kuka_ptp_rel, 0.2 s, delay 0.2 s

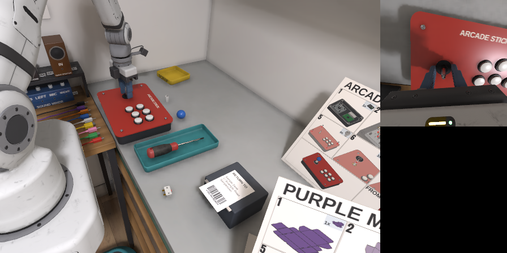R joints -55 47 102 0 31 -140, 370 445 65, 0 0 -100, 26 -97 0, 34. Torso joints 570. Base. Camera 184 -346 554, 40 66 -63, 88 -48 6

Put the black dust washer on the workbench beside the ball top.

PTP_REL {A1 0.01, A2 0.11, A3 -0.08, A4 0.01, A5 0.01, A6 -0.02}
GRIP(0.2)
